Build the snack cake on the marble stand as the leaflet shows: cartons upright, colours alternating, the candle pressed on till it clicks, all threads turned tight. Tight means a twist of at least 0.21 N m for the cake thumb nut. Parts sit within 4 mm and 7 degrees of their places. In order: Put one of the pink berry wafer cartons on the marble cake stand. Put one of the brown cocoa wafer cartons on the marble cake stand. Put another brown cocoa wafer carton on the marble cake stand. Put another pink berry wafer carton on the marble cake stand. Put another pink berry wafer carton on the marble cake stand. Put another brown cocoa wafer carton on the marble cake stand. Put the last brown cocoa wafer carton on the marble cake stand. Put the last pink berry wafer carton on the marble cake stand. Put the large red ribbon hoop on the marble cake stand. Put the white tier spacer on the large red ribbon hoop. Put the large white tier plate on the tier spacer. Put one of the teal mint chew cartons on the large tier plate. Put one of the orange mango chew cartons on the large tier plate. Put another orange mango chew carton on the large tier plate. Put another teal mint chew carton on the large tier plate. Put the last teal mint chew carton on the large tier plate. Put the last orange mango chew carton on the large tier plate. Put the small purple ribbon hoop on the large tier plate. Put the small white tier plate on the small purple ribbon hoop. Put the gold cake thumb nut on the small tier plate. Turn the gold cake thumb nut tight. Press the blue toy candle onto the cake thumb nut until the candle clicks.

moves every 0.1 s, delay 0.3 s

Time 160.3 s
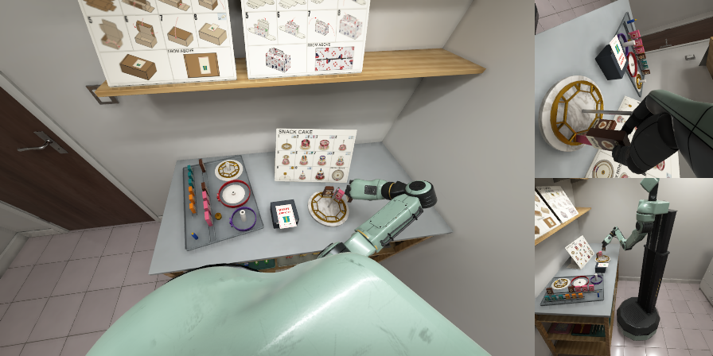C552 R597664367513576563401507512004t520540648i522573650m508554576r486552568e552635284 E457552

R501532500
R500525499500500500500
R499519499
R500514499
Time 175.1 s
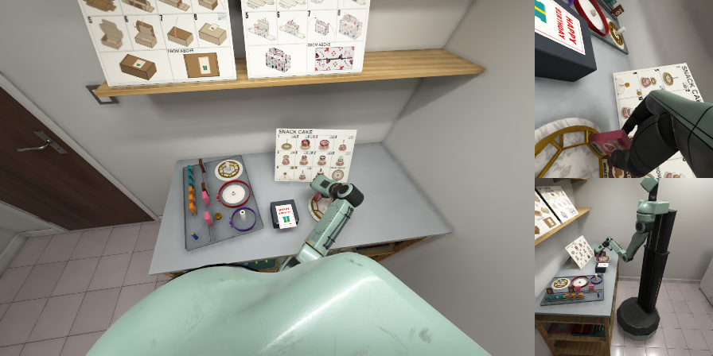C552 R568686380529589534431495572014t519533649i520580650m508553586r486549578e521654278 E457552

hold
Rm500500501
R500500499
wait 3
R500485500
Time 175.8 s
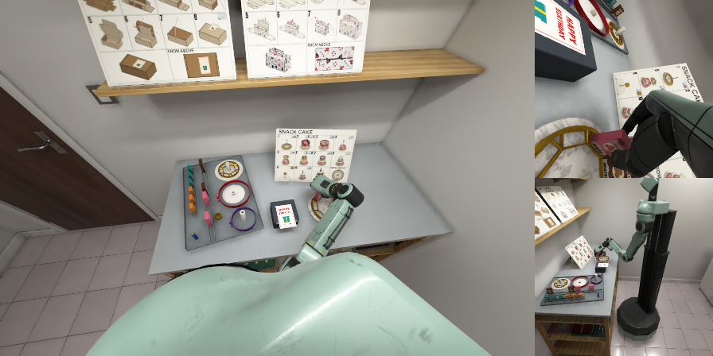C552 R568686380529589534431495572013t519533649i521579650m508552590r486549580e521654278 E457552

R497471499500498500500
R483469496500494500500
R467476492499489500500
R456486489499485500500
R451493488499484500500
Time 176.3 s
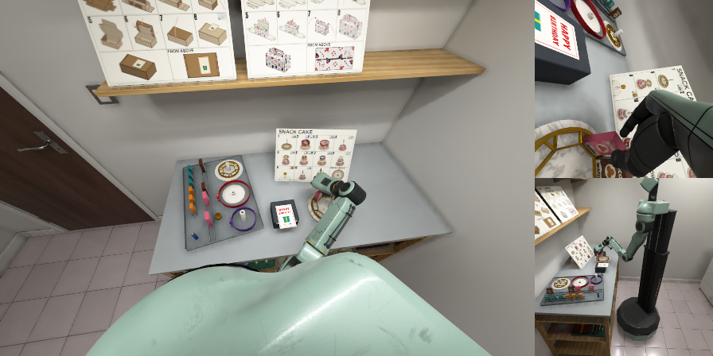C552 R568680380529589535430495571013t519533649i521579650m508552590r486549580e522654279 E457552

R450498488499484500500
R450500488499484500500
R450502488499484500500
R450502488499484500500
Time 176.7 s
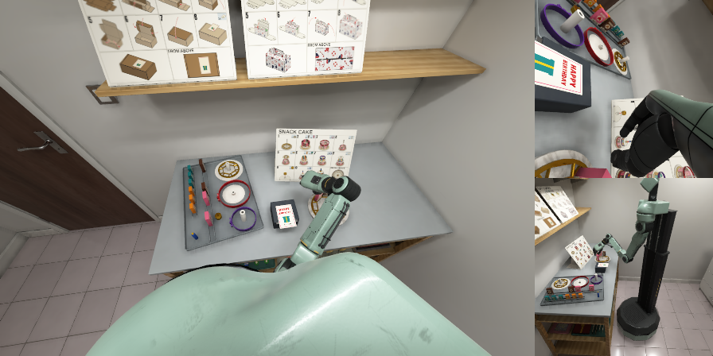C552 R550673375522589539417496556013t519533649i520579650m508552590r486549580e518656277 E457552

R450503488499485500500
R450504488499485501500
R450504488500485501500
R450504488500486500500
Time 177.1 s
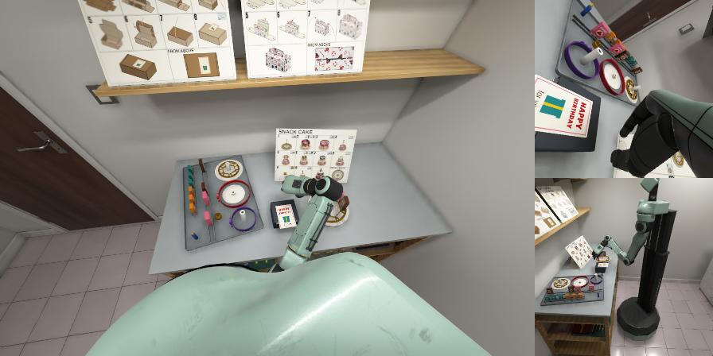C552 R528673370514589543406498535013t519533649i520579650m508552590r486549580e510658274 E457552

R450504488499487500500
R450504488499487500500
R451504488500487500500
R451505488500487501500
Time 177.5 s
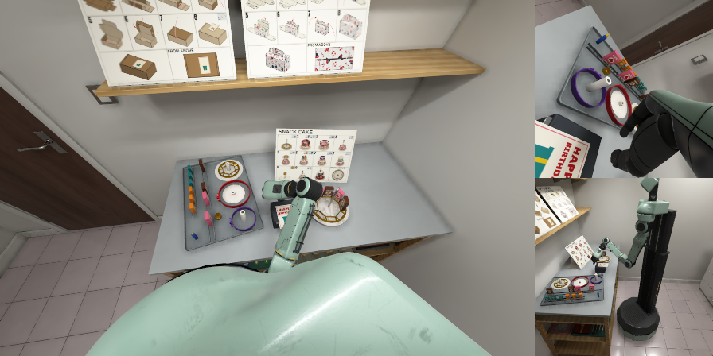C552 R506674365505589544401499514013t519533649i520579650m508552590r486549580e503661270 E457552

R450505489500488501500
R450504489500489500500
R450504488499490500500
R450504488499491501500
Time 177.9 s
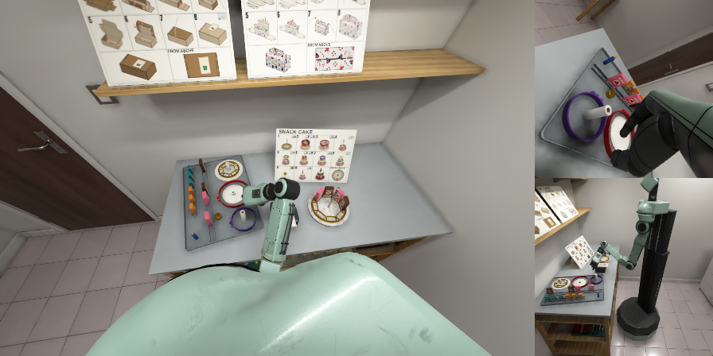C552 R483676360498590544400500495013t519533649i520579650m508552590r486549580e498662266 E457552

R450504488500491501500
R450503488500492501500
R451503488500494501500
R453502489500495501500
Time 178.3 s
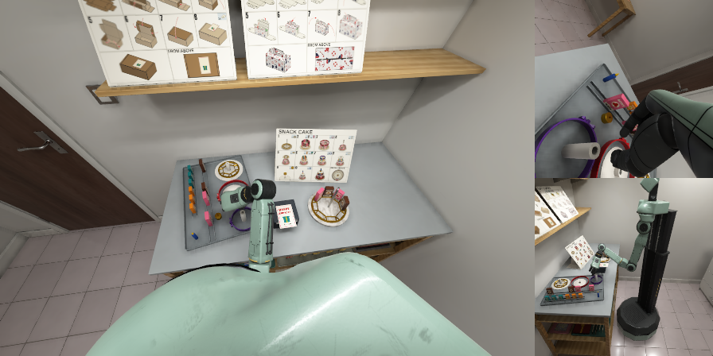C552 R461678354492590543402501480013t519533649i520579650m508552590r486549580e493662264 E457552

R459501490
R467501492500498501500
R481501496
R494500499
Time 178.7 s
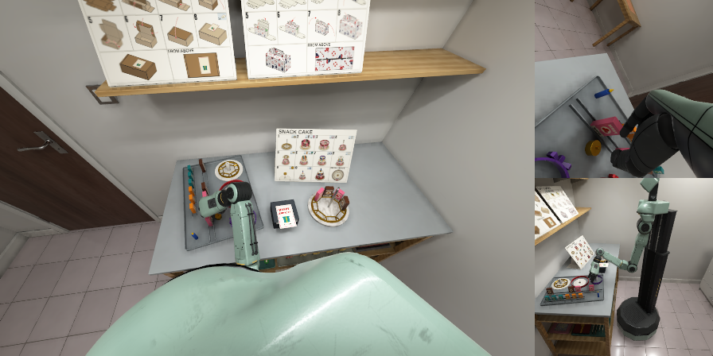C552 R440679349488590542404501471013t519533649i520579650m508552590r486549580e489663263 E457552

hold
hold
hold
hold
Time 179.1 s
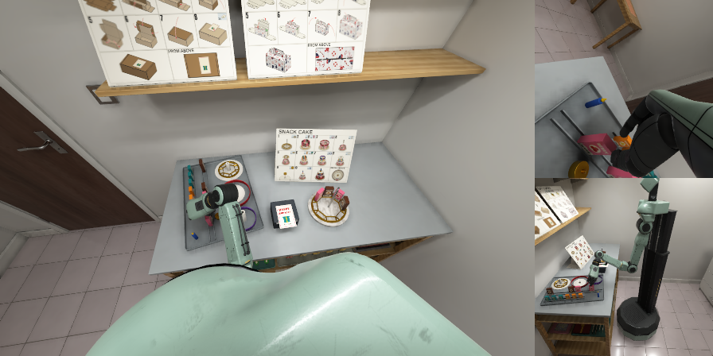C552 R430679347487590541405501469013t519533649i520579650m508552590r486549580e487662263 E457552

hold
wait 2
R500512500
R499522500501500500500
R499522500
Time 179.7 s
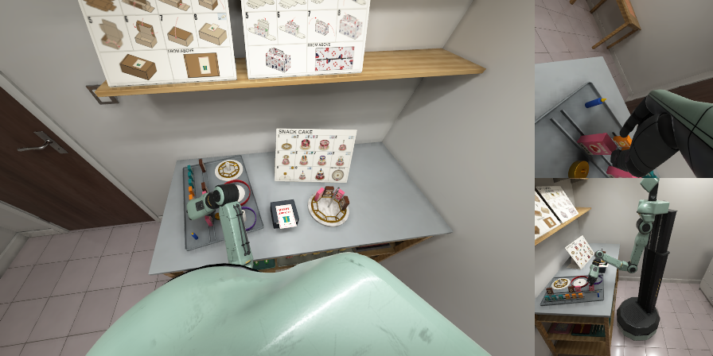C552 R430679347487590541405500469013t519533649i520579650m508552590r486549580e487662263 E457552

R500515500
R501508500
hold
hold
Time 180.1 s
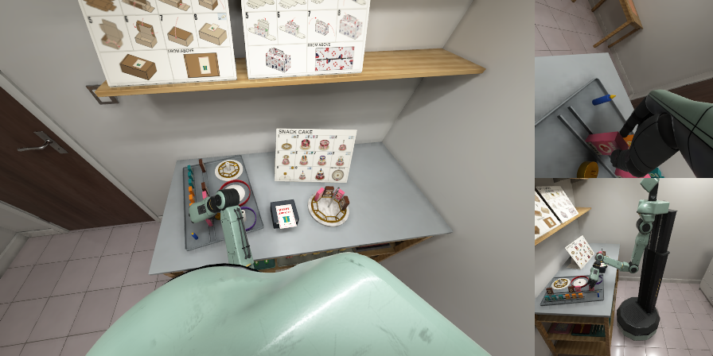C552 R430687347487590542405500469013t519533649i520579650m508552590r486549580e488663260 E457552

hold
Rt500504500i500496500
Rt500505500i501494500
Rt500505500i501494500
Rt500505500i501494500
Rt500505500i500494500
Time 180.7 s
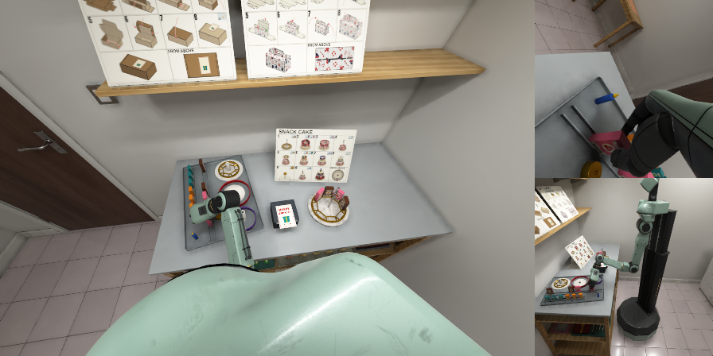C552 R430689347487590542405500469012t520534649i521578650m508552590r486549580e488663259 E457552

Rt500503499i500496499m500500499
Rt501507497i501493497m500500497r500500497
Rt501510496i502490496m500499496
R501492499m500500496r500500496
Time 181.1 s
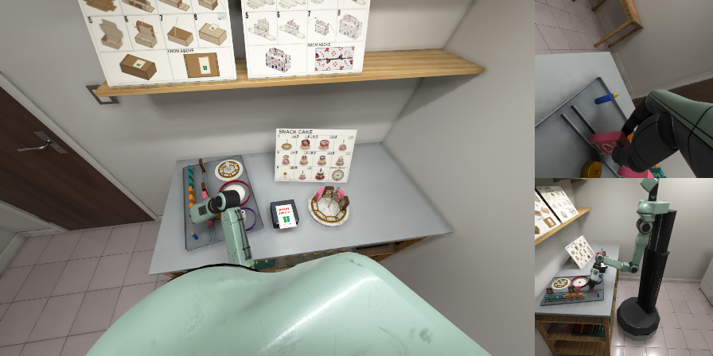C552 R430689347487590542405500469005t519539649i521572651m508552590r486549580e488663259 E457552

R502478499500501501500t501510497m500500496r500500497
R510470496500504501500m500500496r500500497
R524468491500507500500t501510498m500500496r500500497
R536472488499510500500m500500496r500501497
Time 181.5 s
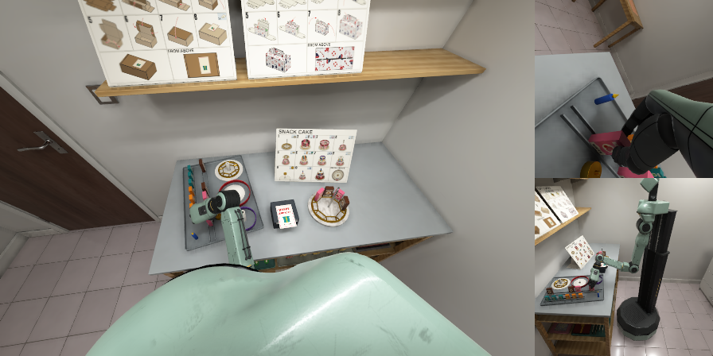C552 R431687347487590542405500469003t520539648i522571650m508552586r486549576e488663259 E457552

R543479488499512500500
R547486489500513500500m500500496r500501497
R549490491500514499500
R549493493499514499500i501490497m500501498r500501497
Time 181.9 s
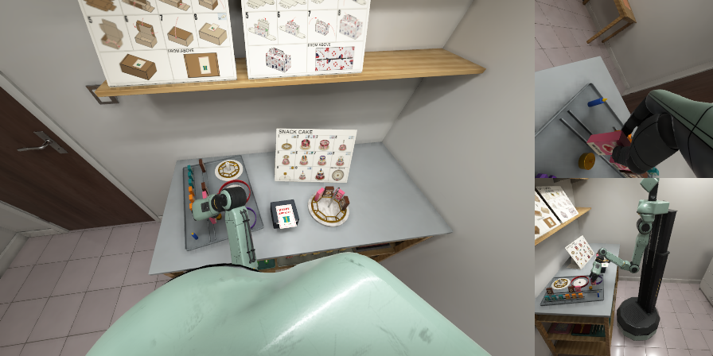C552 R440674344490590543402499479004t519539648i522571650m508552581r486549572e490663257 E457552

R550495495499514499500
R551496497500514499500
R551497499500514499500
R551497501499514499500
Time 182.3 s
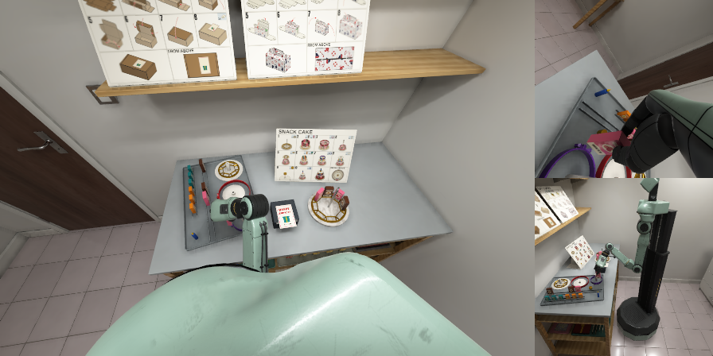C552 R462669340498590544400498499004t519539649i522571650m508553577r486550569e493664249 E457552

R551498502499513499500
R551499503500513499500
R551500504500513499500
R551500505500513499500
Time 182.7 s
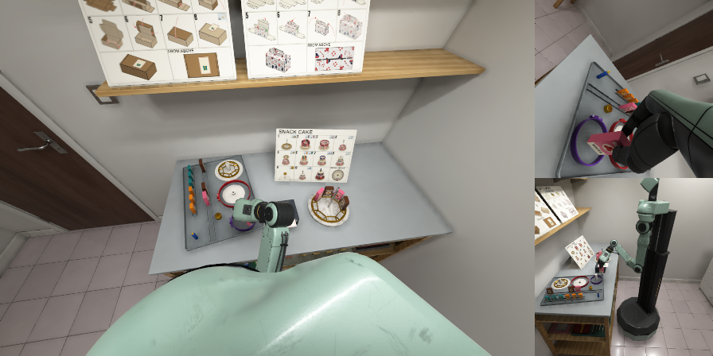C552 R484667339506590544402498519004t519539649i521572650m508553577r486551568e493664246 E457552

R551500507499512499500
R551499508499512499500
R552500509500512499500
R551500509500511499500
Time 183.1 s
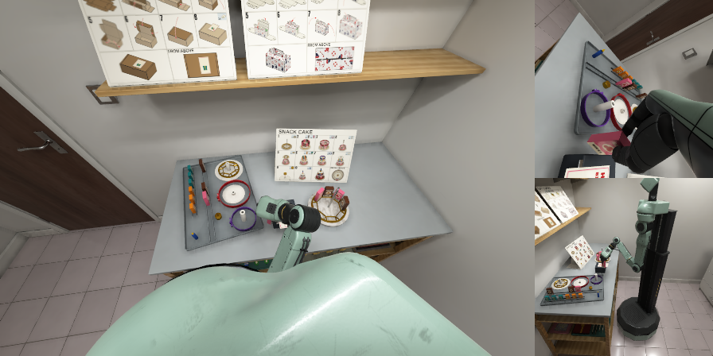C552 R507667341514590542407497537004t519539649i521572650m508553577r486551568e495664249 E457552

R551500510500510499500
R551500511500510498500
R551500511500510499500
R551499511500509499500
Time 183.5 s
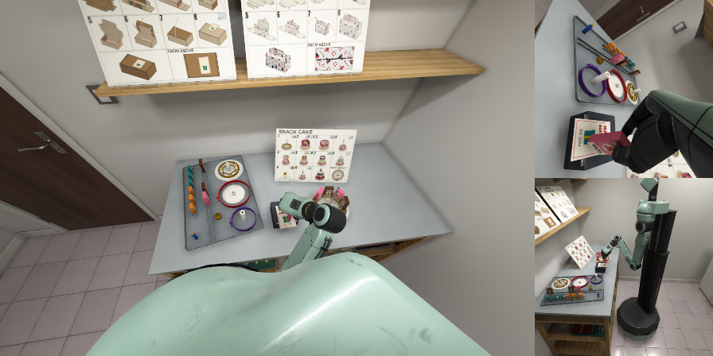C552 R530666344520590539415497552004t519539649i521572650m508553577r486551568e502663256 E457552

R551499511500508499500
R551499511500508499500
R551498511500507499500
R550497510500506499500
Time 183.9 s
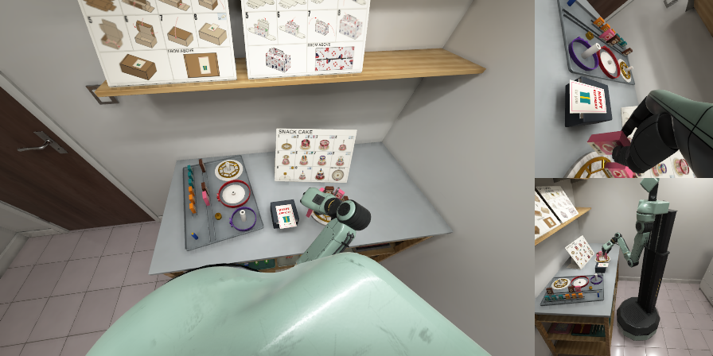C552 R552666349526590535423497564004t519539649i521572650m508553577r486551568e512661263 E457552

R549497509500505499500
R545496507500504499500
R539496505
R527497503
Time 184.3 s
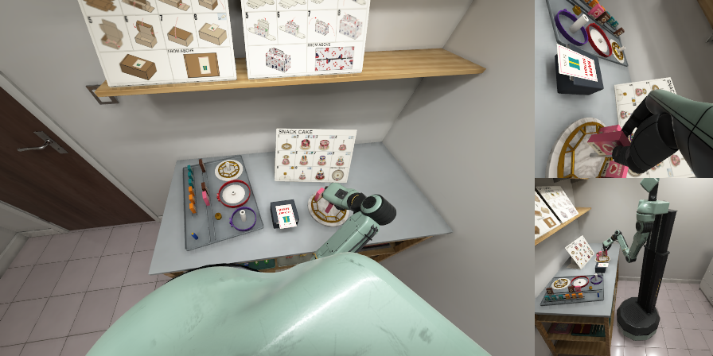C552 R575665353529590532430497571004t519539649i521572650m508553577r486551568e525656270 E457552

R512498501
hold
hold
hold
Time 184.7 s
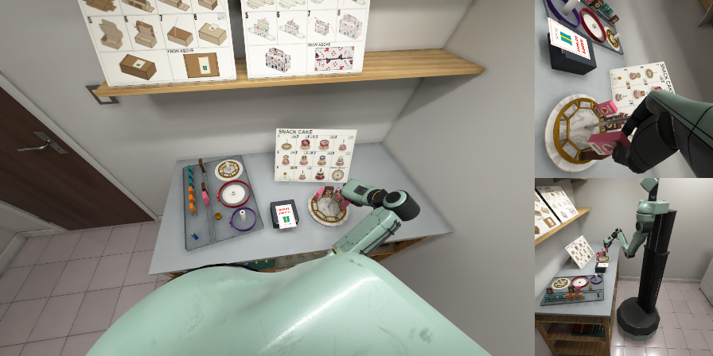C552 R591664356530590531432497573004t519539649i521572650m508553577r486551568e535650275 E457552

hold
hold
hold
R500500499
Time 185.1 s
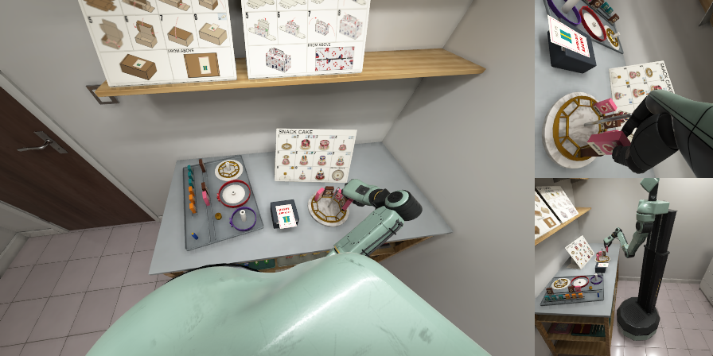C552 R592664356531590531432498573004t519539649i521572650m508553577r486551568e536650275 E457552

hold
hold
hold
R499517500500501500500
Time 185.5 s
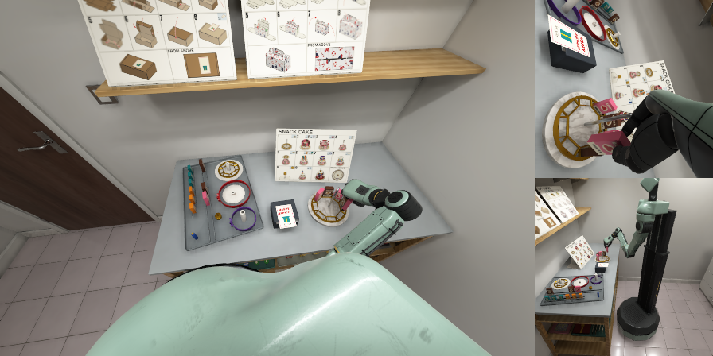C552 R592664356531590531432498573004t519539649i521572650m508553577r486551568e536650275 E457552

R499534500499501499500
R499537500
R499532500
R499526499
R500519499
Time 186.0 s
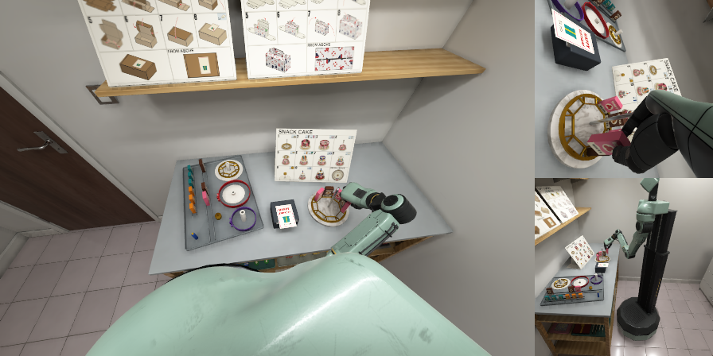C552 R592671356532590530433499574004t519539649i521572650m508553577r486551568e533651273 E457552

R500514500
R499511500
R499505500
hold
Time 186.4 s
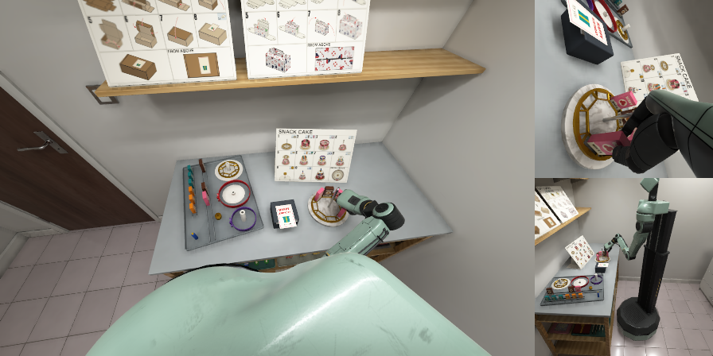C552 R592683356532590530433499574004t519539649i521572650m508553577r486551568e530653271 E457552

R500501500
hold
Rt502508498i501493498m500501499r500501500
Rt500503499i500498499m500500499r500501500
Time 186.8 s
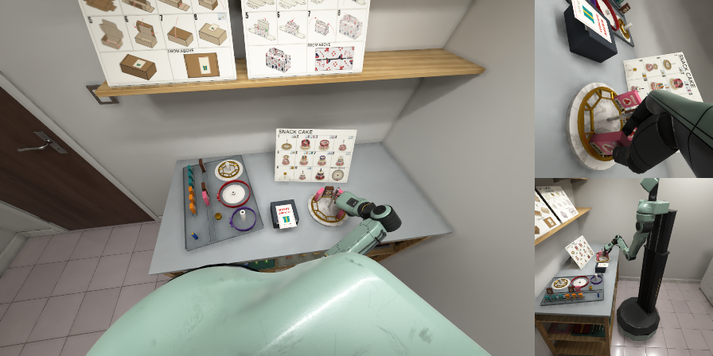C552 R592686356532590530433499574005t519539649i521572650m508554576r486552568e530654271 E457552

Rt500499500i500501500m500499500r500499500
Rm500499501r500499500
Rt500499500
Rt500499500i500501500
Rt500497500i499503500
Rt501495500i499506500m500500502r500499503
Rt501496500m500499506r500499506
Rt501498500i500502500m500500504r500499506
Rm500500508r500499507
Rr500499506
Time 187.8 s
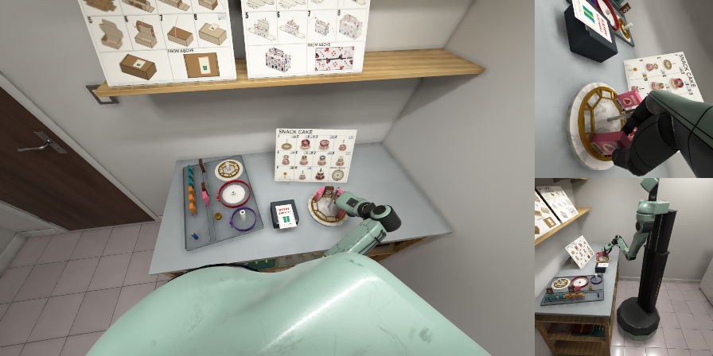C552 R592686356532590530433499574011t519535649i521576650m508553577r486550569e530654271 E457552

Rm499500506
hold
Rm500500502r500500501
R500498500
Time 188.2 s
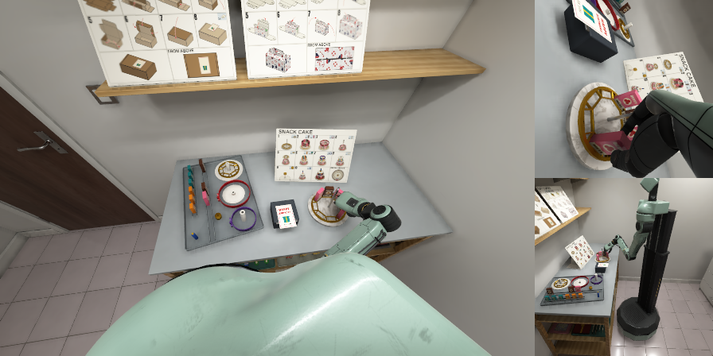C552 R592686356532590530433499574013t520533649i521579650m508552586r486548578e530654271 E457552

R500485499
R496473499
R481473496501497499500
R464480492501493498500
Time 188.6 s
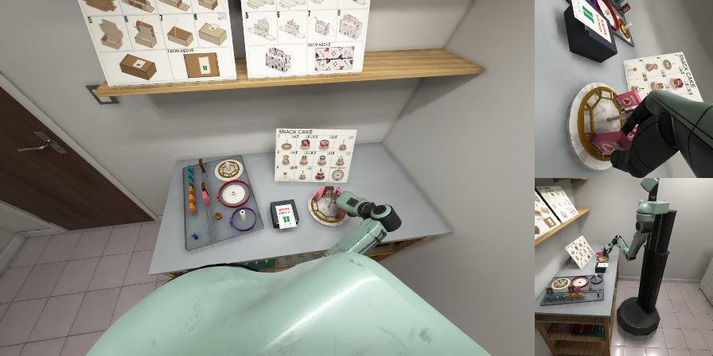C552 R592685356532590530433499574013t520533649i521579650m508552589r486548580e530654271 E457552

R454487492501491498500
R450493494501490498500
R448497497502490498500
R448499499502489498500
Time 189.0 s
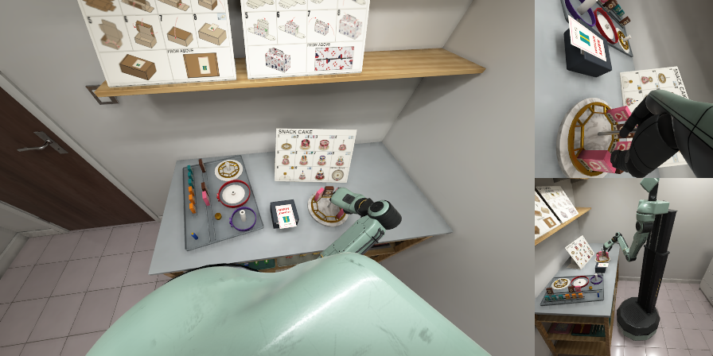C552 R581674354532589534428500569013t520533649i521579650m508552589r486548580e526655270 E457552

R448500502502489498500
R449500505502489498500
R449501507502490498500
R450502508502490498500
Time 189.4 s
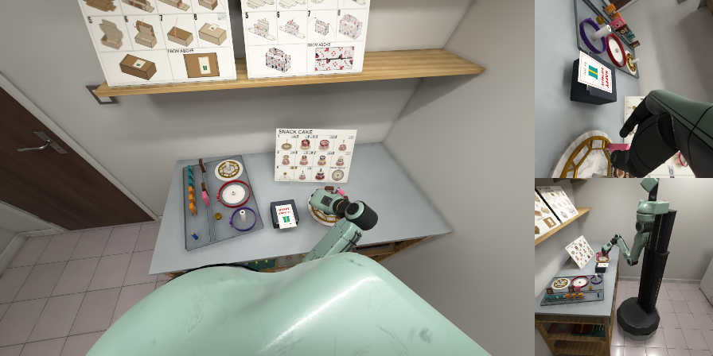C552 R558672353530586541418501557013t520533649i521579650m508552589r486548580e514660264 E457552

R450502510502489498500
R451502512503489499500
R452503514503490499500
R452502516503490499500
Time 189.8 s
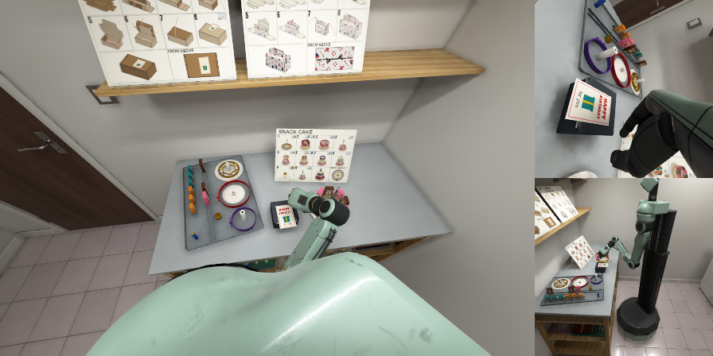C552 R536673356527584547411504545013t520533649i521579650m508552589r486548580e505662260 E457552

R452503518503490499500
R453503519503490499500
R454503521503490499500
R455503522503490500500
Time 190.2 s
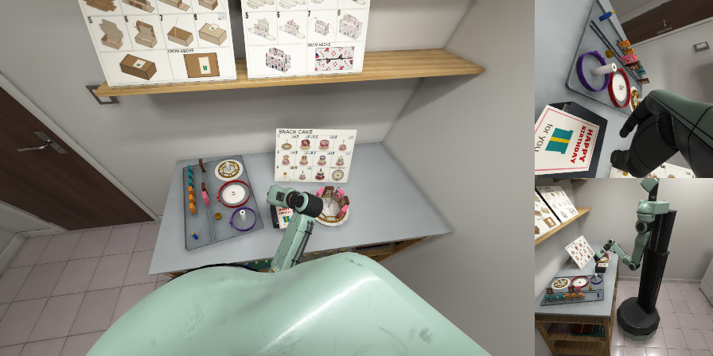C552 R514674363522581554405505531013t520533649i521579650m508552589r486548580e500663258 E457552

R456503523503491500500
R456503525504491500500
R456503526504491500500
R457503527503492500500
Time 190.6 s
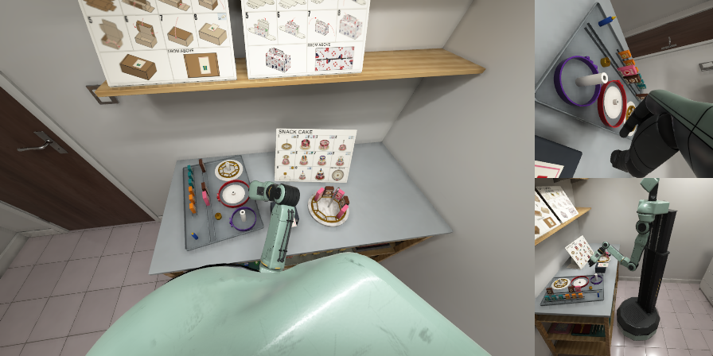C552 R493675372515579560402506517013t520533649i521579650m508552589r486548580e497663261 E457552

R458503528503492500500
R458503528503492500500
R459503529503492500500
R459503530503492500500
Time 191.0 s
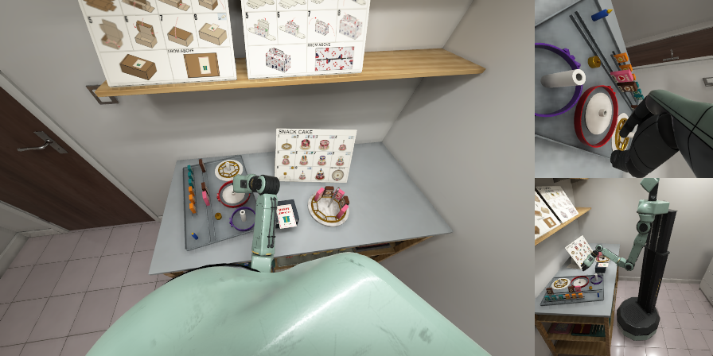C552 R474676384509576565400507505013t520533649i521579650m508552589r486548580e495661269 E457552

R459503530503493501500
R460502530502494501500
R460502531502494500500
R460502531503494500500
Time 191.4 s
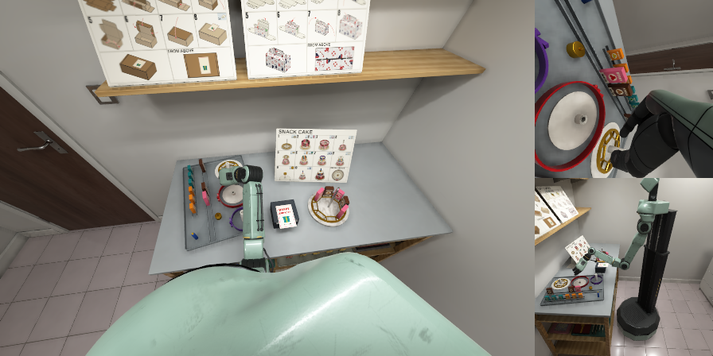C552 R455678397502573568401508494013t520533649i521579650m508552589r486548580e491658281 E457552

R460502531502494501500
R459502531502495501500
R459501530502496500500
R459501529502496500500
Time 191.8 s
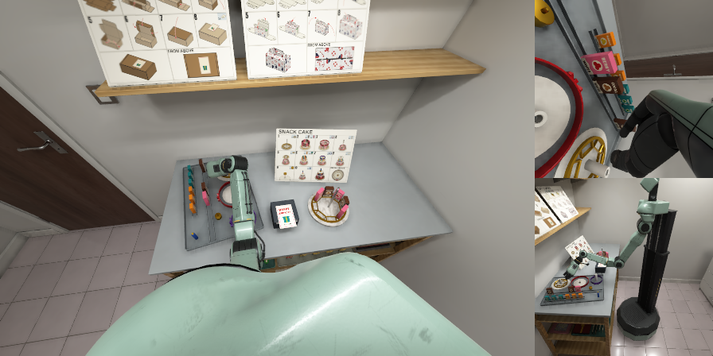C552 R437679411496571570401509485013t520533649i521579650m508552589r486548580e484651294 E457552

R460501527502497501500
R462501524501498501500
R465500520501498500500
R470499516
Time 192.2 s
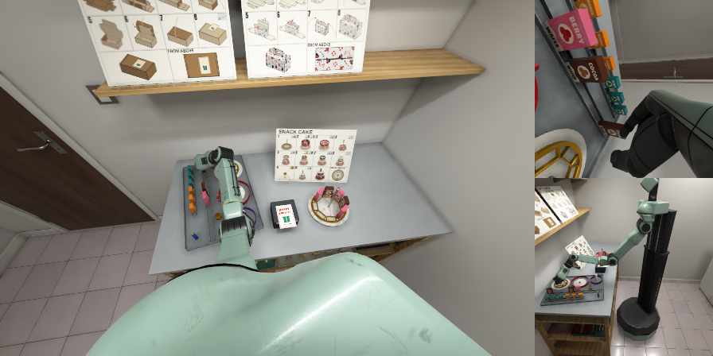C552 R418680424491570571403509479013t520533649i521579650m508552589r486548580e476640308 E457552

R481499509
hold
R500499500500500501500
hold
